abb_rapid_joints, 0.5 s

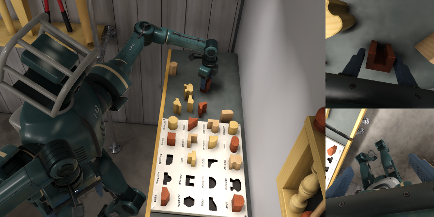R joints 149 53 -103 114 -43 108 -95, 290 -218 367, 0 0 -100, -35 -94 0, 110. L joints 74 104 -88 81 96 -78 153, 255 670 49, 0 0 -100, 6 100 0, 57. Torso joints 347. Base. Camera 649 -426 1124, -34 58 -74, 86 51 1
T_ROB_R: MoveAbsJ [149.3,53.4,-102.8,114.4,-43.0,107.5,-95.4], vmax, fine, tool0;
T_ROB_R: g_MoveTo 110.0;
T_ROB_L: MoveAbsJ [74.1,104.4,-87.6,81.3,95.9,-78.1,153.1], vmax, fine, tool0;
T_ROB_L: g_MoveTo 57.2;
Set_torso [346.6];
Set_base [0.0,0.0,0.0];

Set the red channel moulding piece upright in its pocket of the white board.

T_ROB_L: MoveAbsJ [74.3,104.7,-86.5,81.8,95.6,-79.2,152.0], vmax, fine, tool0;
T_ROB_L: g_MoveTo 29.9;
Set_base [-0.1,0.2,0.0];
